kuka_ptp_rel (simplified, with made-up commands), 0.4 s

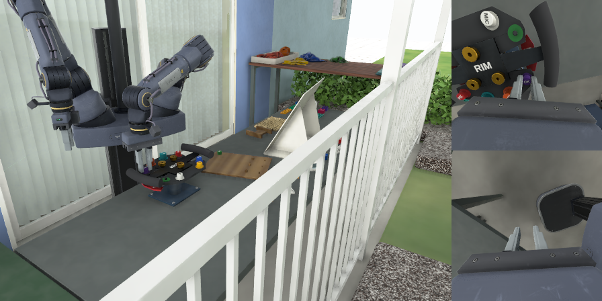R joints -12 13 -22 130 -25 38 117, 321 -262 158, 0 0 -100, -96 28 0, 27. L joints -9 70 38 70 -58 71 68, 521 -64 117, 0 0 -100, 14 -99 0, 17. Torso joints 539. Base. Camera 1523 -305 597, -81 43 -39, 47 88 0

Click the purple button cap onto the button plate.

R: PTP_REL {A1 -0.05, A2 -0.13, A3 -0.05, A4 0.22, A5 -0.14, A6 -0.13, A7 0.13}
L: PTP_REL {A1 -0.09, A2 -0.17, A3 0.02, A4 0.04, A5 0.18, A6 0.27, A7 0.02}
L: GRIP(28.1)
